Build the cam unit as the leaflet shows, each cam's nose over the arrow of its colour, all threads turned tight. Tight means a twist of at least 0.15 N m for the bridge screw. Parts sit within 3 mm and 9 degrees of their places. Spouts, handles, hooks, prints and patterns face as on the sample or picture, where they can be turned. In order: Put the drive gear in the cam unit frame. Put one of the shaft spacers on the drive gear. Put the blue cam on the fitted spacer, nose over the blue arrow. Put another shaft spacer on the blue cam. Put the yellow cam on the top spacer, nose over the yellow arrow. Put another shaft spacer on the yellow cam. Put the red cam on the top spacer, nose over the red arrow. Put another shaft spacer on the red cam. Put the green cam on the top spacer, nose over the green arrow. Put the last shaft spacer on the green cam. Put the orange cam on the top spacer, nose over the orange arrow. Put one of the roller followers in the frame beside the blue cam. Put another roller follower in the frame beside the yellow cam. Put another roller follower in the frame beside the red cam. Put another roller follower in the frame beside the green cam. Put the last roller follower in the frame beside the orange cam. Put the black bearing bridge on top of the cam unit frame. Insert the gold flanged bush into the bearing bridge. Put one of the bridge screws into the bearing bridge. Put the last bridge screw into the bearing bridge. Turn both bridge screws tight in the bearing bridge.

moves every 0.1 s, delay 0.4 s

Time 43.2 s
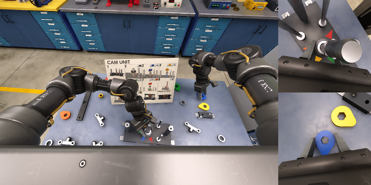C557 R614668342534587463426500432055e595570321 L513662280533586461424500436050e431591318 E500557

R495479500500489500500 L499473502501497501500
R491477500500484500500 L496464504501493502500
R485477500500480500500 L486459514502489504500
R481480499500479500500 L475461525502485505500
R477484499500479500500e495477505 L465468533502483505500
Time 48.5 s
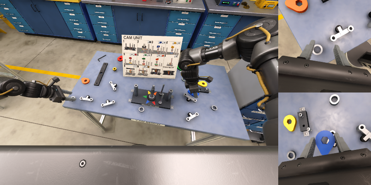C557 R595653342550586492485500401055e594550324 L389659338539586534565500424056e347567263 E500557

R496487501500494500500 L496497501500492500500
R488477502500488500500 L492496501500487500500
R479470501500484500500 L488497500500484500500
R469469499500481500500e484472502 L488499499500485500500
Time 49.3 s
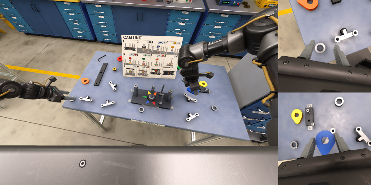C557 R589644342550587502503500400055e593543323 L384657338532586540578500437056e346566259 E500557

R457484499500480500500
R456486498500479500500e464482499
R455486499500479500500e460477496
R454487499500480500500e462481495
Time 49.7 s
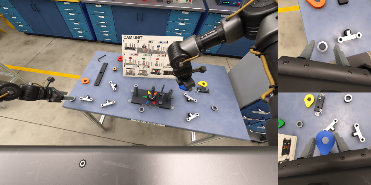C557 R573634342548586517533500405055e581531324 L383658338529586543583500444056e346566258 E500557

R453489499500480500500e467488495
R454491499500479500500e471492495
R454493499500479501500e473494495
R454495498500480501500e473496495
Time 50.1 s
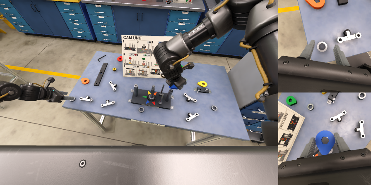C557 R554628342541586530559500419055e566524324 L383658338529586543583501444056e345566258 E500557

R457498498500482500500e474497495
R467501499500486500500
R479504500500490500500
R491504500
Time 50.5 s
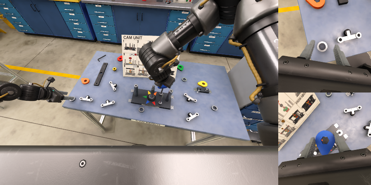C557 R535625341531586540580500439055e554520322 L383658338529586543582501443056e345566258 E500557

hold
hold
hold
hold
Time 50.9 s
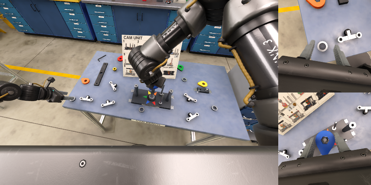C557 R523625341523586545589499455055e546520320 L384658338529586543582500443056e346566258 E500557

R500504500
R501510501
R501518501
R501525501
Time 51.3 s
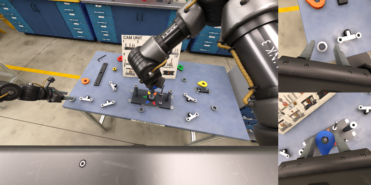C557 R523626341523586545589500455055e545520320 L383658338529586543582501443056e345566258 E500557

R500530500
R500532500
R500536500e500539507
R500540500e503545507
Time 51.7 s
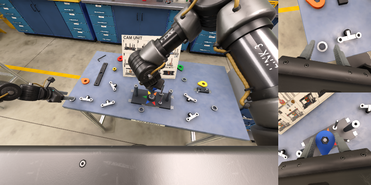C557 R523631341523586545589500455055e544524321 L383658338529586543582501443056e345566258 E500557

R500541500
R500536500e503538503
R500526500e506529503
R500514500e506519501
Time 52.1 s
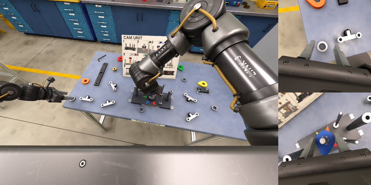C557 R523645341523586545589499455055e543536324 L383658338529586543582501443056e346566258 E500557

R500506499e505509502
hold
hold
hold
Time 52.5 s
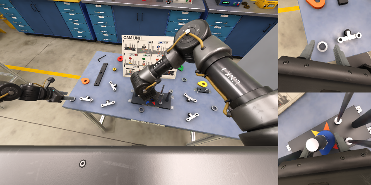C557 R523658341523586545589500455055e544552325 L383658338529586543582501443056e346566258 E500557

R500500500 L499504501
L499510502
L499518502499500499500
L499522502
L500521501
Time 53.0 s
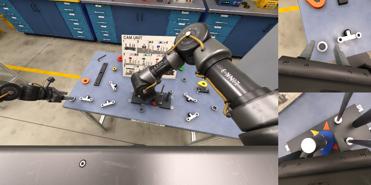C557 R523659341523586545589500455055e545555325 L383658338529586543582501443056e345566258 E500557

L500515500
L500507500
hold
hold
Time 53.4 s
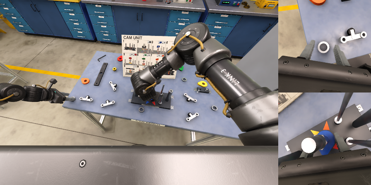C557 R523659341523586545589500455055e545555325 L383664339530586542582499443056e347569260 E500557

R500500500500500500513 L500499500500500500469
hold
hold
hold
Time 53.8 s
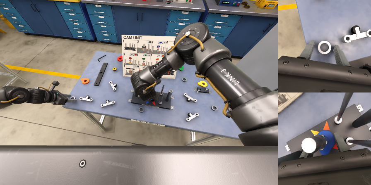C557 R523659341523586545589500455055e545555325 L383668339530586542582499443056e348571261 E500557

hold
hold
hold
hold
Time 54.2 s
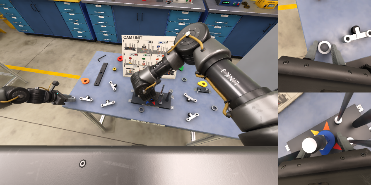C557 R523659341523586545589500455068e545555325 L383668339530586542582499443038e348571261 E500557

R501494500 L501492500
R501486500 L504483500
R500473500 L515471500500501500500
R500462499 L528463499
R501452499e501452497 L541463500
R503449501e499442493 L549468500500501500500
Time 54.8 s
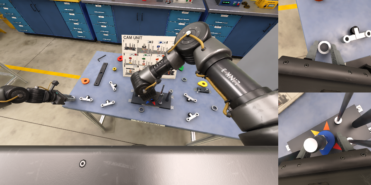C557 R523657341523586545589500455068e545554325 L383666339530586542583499444037e348571261 E500557

R512452504500499500500 L555472501500502500500
R524462508499497500500 L555476500
R540478513499496500500 L556479500
R550491517500496500500 L559480501500501500500e517503536
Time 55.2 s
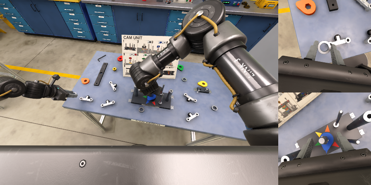C557 R523641341522586545589500455068e546542325 L395652339530586542582499443037e346567260 E500557

R556501518500495500500e569503500 L560482501500502500500e522501541
R557504518500495500500e573506496 L558484501
R557507518499495500500e576513491 L558485500500502500500
R556508518500495500520e579520485 L558485500
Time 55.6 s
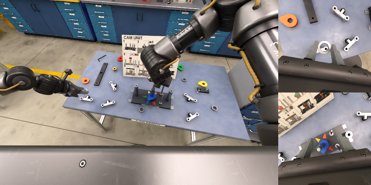C557 R535628345521587546591500459068e558525324 L418643340531586542581499442037e350568270 E500557

R556510518500495500500e580531479 L559486500
R556511517500495500500 L559487500499501500500
R556513517500494500500 L560488500
R554513518501494500500e558524465 L558488500500501500500
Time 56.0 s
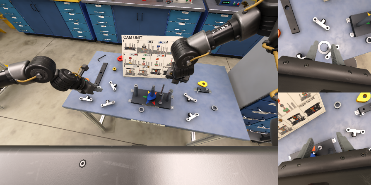C557 R557629352517587546594500466068e586527322 L442636340532586541580500439037e360568288 E500557

R554515517501495500500e551526465 L558489500500501500500e560483539
R555516517500495500500 L559489500500501500500e563476535
R554518517500494500500 L560490500500501500500e564477529
R553520517501494500500 L559491499500502500500e564476521
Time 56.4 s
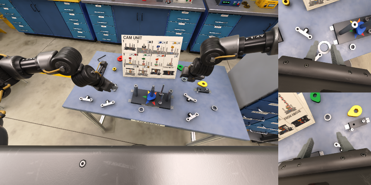C557 R580635360514587547596500473068e615537312 L466631340532586540579499438037e379567307 E500557

R551523517501494500500e520521479 L559492500e562480517
R547525516501495500500e515524483 L558493500e561487512
R539528512501495500500 L556496500500501500500e557495507
R529527510501496500500 L552497500e552498503
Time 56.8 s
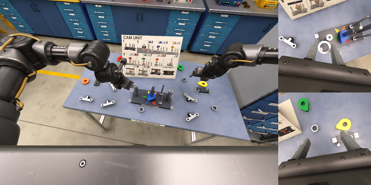C557 R602642367510587548598500480088e633546300 L490627340532586540578500437037e405560322 E500557

R516522506500497500500 L538501500e538500500
R506516503500498500500 L523503499e523504499
L509502499e510503499
hold
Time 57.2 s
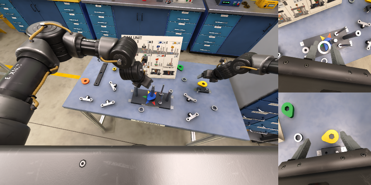C557 R620652373507587549599500487088e639555293 L514625341533586539577500436037e430553327 E500557

R498499500 L499499500
hold
L500500500500501500500
hold
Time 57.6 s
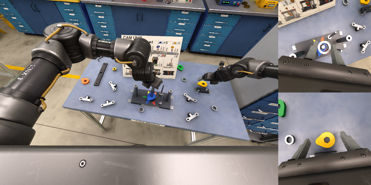C557 R624658374506587550599500489088e638559293 L523626340533586539577500436037e442554327 E500557

hold
hold
hold
L500503500
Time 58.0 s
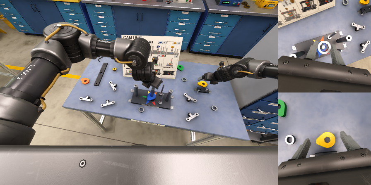C557 R624658374506587550599500489088e638559294 L523626340533586539576500435037e441554327 E500557

L500508501
L500515501
L499521501
L499529500
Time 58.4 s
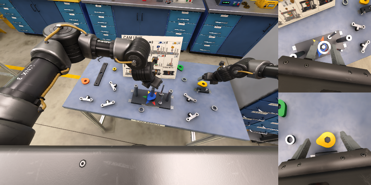C557 R624658374506587550599500489088e638559294 L523626340534586539576500435037e441554327 E500557

L499535500
L500540499
L500540500
L500535500
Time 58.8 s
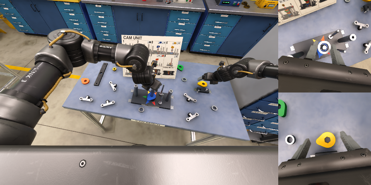C557 R624658374506587550599500489088e638559294 L522633341533586539576500435037e441559327 E500557

L499530500
L499520500
L500512500
L500505500501499500500
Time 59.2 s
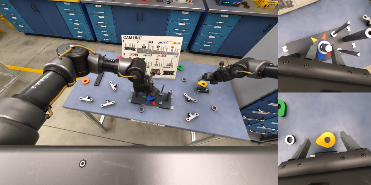C557 R624658374506587550599500489088e638559294 L523649341533586539576500435037e440570325 E500557

hold
hold
hold
R499504500
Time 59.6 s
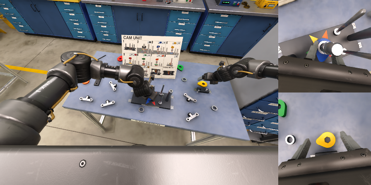C557 R624658374506587550599500489088e638559294 L523656341534586539576500435037e440577324 E500557

R498509499
R498517499500501500500
R499521499
R499520499
R499514500
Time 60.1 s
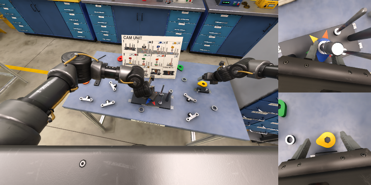C557 R624659374506587550599500489088e638559294 L523657341533586540577500436037e440578324 E500557

R499507500
hold
hold
R500499499500500500469 L500500500500500500513
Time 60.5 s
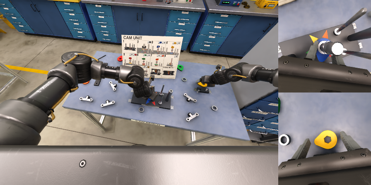C557 R623666374506587549599500488088e636564295 L523657341533586540577500436037e440578323 E500557

hold
hold
hold
hold
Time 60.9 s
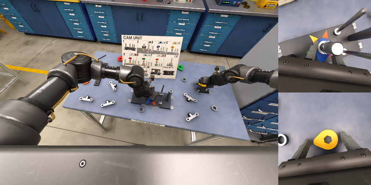C557 R623668374506587550599500488088e635566296 L523656341533586540577500436037e440578324 E500557

hold
hold
hold
R500493500 L499491500
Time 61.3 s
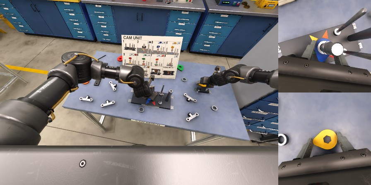C557 R623668374506587550599500488069e635565296 L523657341533586540577500436050e440578324 E500557

R499485500500502500500 L499480500
R492473498500506500500 L500464500e501473507
R483466494500510500500 L500453499e504463508
R471462491500513500500 L500445500
R461464488500515500500 L495447500499500500500
R453467487500516500500e481482522 L480458504498499500500
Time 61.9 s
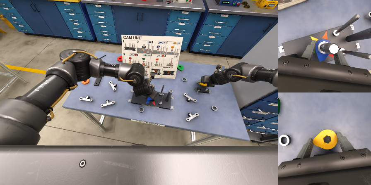C557 R623664373507587549599500486069e636564295 L522651341533586540577500436050e440575324 E500557

R450471485499516500500e472483529 L462473509497497501500
R447474485499516500500e464486534 L448486512497496501500
R446476484499516499500e454486538 L442493513497496501500
R445479484500516499500e443481540 L440498512497496502500
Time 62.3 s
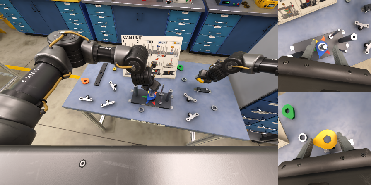C557 R610649370516586548595501468069e635556297 L521630341534586539577499436050e440560327 E500557

R445480483500516500500e435471538 L441499512497496502500
R446483482499517500500e426465534 L441502512497496502500
R446483482499517499500e418462528 L441502513498496501500
R445485482499516499500e416463519 L441505512498496501500
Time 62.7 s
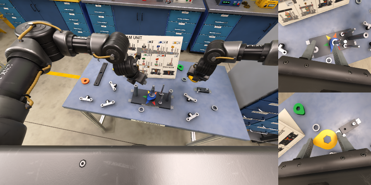C557 R589639363526587543585501448069e622550309 L500624345530588537580498440050e423553327 E500557

R444485482499516500500e416465510 L441505512497496501524
R444487481499517500500e419470502 L441506512497495502500
R444488481500517500500e422477496 L442506512498495502500
R444490481500516500500e429487492 L442508512498496501500
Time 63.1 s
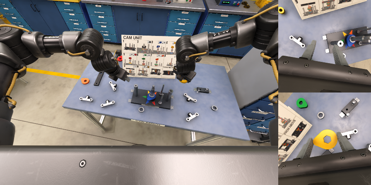C557 R567632356535586536571501430069e594537322 L476625350526590536583498445050e401553321 E500557

R445491482500515500500e439494490 L441509512497496501500
R450494484500514500500e445495487 L441510513497495502500
R458498487500512500500e454498487 L442510513498495502500
R471501491500508500500 L443511513498496502500
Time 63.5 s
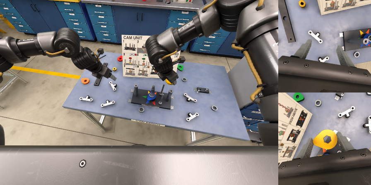C557 R545627349542586527553500415069e561525324 L452628355522591534587497450074e383553312 E500557

R484503494499505501500 L443512512498496502500
R494503497 L443514512498495502500
L444516512498495502500
L444518512498496502500
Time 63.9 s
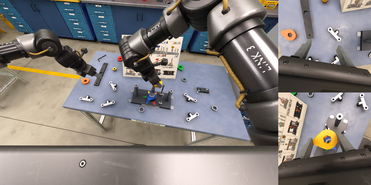C557 R526625343547586519536500407069e538523319 L428632361519593532590497456074e371554302 E500557

L444519512498496502500
R500500500 L445522511498495502500
L448526511499495502500
L454532510499496502500
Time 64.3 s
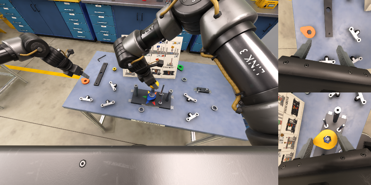C557 R523626342547587517534500406069e534524318 L405638365515594530592498461074e364556295 E500557

L461534509499496502500
L475530505499497501500
L488523502499498501500
L497512501
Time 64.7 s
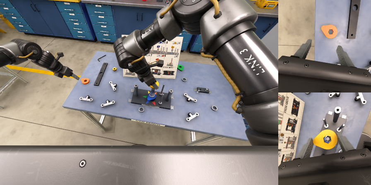C557 R523626342547587517534500406069e534525318 L382648370511595528595499467074e364560294 E500557

hold
hold
hold
hold
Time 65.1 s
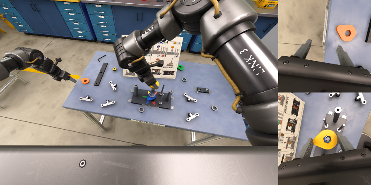C557 R523626342547587517534500406069e534525318 L373659372509596526596499471074e368566297 E500557

hold
R501503500
R501507500
R501514500
R500520500
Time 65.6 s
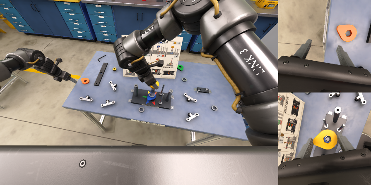C557 R523626342547587517534500406069e534525318 L373660372508596526596500471074e368567297 E500557

R500527500501500500500
R500531500
R500535500
R500536500
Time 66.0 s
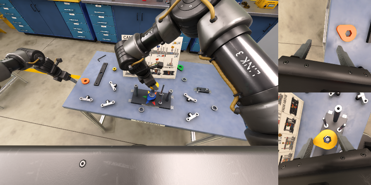C557 R523630342547587517534500406069e533527319 L373659372508596526596500471074e368567297 E500557

R500534500
R500528500e500529502
R500519500
R500511500
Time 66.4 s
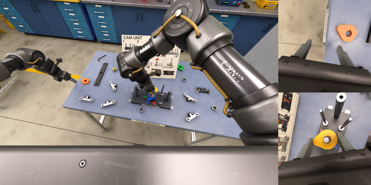C557 R523643342547587517534500406069e532537321 L373659372508596526596500471074e368567297 E500557

hold
R500501500
hold
hold
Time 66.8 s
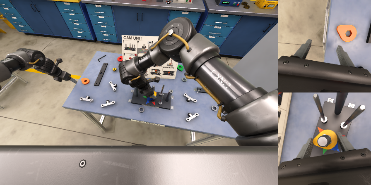C557 R523654342547587517534500406069e531549321 L373660372508596526596500471074e368567297 E500557

R501500500500500500513
hold
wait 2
R500500500
hold
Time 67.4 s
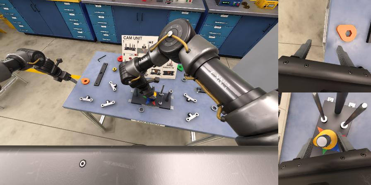C557 R523654342547587517534501406069e531550321 L373660372508596526596500471074e368567297 E500557

R500497500
R500492500
R502482501500499500500
R507472504500498500500
R518468511500496500500
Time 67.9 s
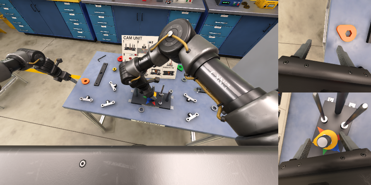C557 R523654342547587517534501406082e531550321 L373660372508596526596500471074e368567297 E500557

R532471519500494500500
R544480526500493500500
R550490531500493500500
R552499531500494500474
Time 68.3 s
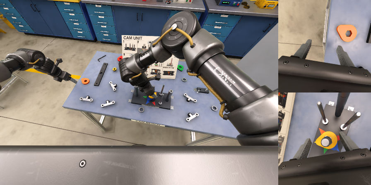C557 R524648342547587518535501406082e533544322 L373660372508596526596500471074e368567297 E500557

R551504531500494500500e547503506
R550507531500493500500e550512505
R550511530500493500500e555520503
R550513530501493500500e552525501
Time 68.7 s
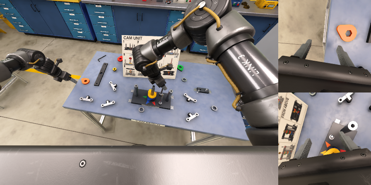C557 R540639352545587522544501410082e548535325 L373660372508596526596500471074e368567298 E500557

R550516529501493499500e547526498
R548519529501493499500e545531495
R547521529501493499500e544535492
R541522525501494500500e536533491
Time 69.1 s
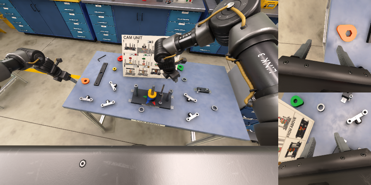C557 R560641365542587526552500415056e569539327 L373660372508596526596500471074e368567297 E500557

R534522521501495499500e524526492
R523519515501496499500
R511514508501497500500
R503509503
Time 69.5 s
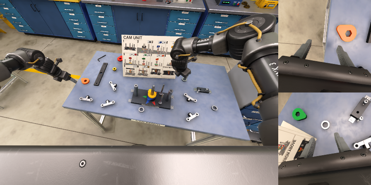C557 R580649377541586530560500420056e588551325 L373659372508596526596500471074e368567297 E500557

R500504501
R499501500500499500500
hold
hold
